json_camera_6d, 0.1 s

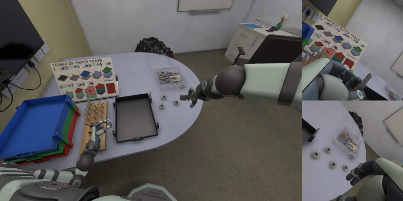R 182 6 527, 0 67 75, 9 -74 66, 30, tips 13 18 105, 20 60 105, 5 61 105, -9 34 55. L -233 125 634, 70 -49 52, 70 59 -40, 9, tips 12 -28 104, 20 -50 105, 5 -49 105, -9 -37 47. Base. Camera 707, 0 -66 -75
{"right": {"position": [0.182, 0.006, 0.527], "rotation": [-0.996, -0.063, 0.061, 0.088, -0.743, 0.663], "gripper": 0.030, "thumb": [0.013, 0.018, 0.105], "index": [0.020, 0.060, 0.105], "middle": [0.005, 0.061, 0.105], "ring": [-0.009, 0.034, 0.055]}, "left": {"position": [-0.233, 0.125, 0.634], "rotation": [0.108, -0.643, -0.758, 0.702, 0.589, -0.400], "gripper": 0.009, "thumb": [0.012, -0.028, 0.104], "index": [0.020, -0.050, 0.105], "middle": [0.005, -0.049, 0.105], "ring": [-0.009, -0.037, 0.047]}, "base": [0.000, 0.000, 0.000]}

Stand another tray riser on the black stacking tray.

{"right": {"position": [0.181, 0.006, 0.527], "rotation": [-0.996, -0.063, 0.061, 0.088, -0.743, 0.663], "gripper": 0.030, "thumb": [0.013, 0.018, 0.105], "index": [0.020, 0.060, 0.105], "middle": [0.005, 0.061, 0.105], "ring": [-0.009, 0.034, 0.055]}, "left": {"position": [-0.236, 0.145, 0.642], "rotation": [0.056, -0.614, -0.787, 0.713, 0.576, -0.399], "gripper": 0.000, "thumb": [0.012, -0.041, 0.100], "index": [0.019, -0.045, 0.103], "middle": [0.005, -0.042, 0.102], "ring": [-0.009, -0.037, 0.047]}, "base": [0.000, 0.000, 0.000]}
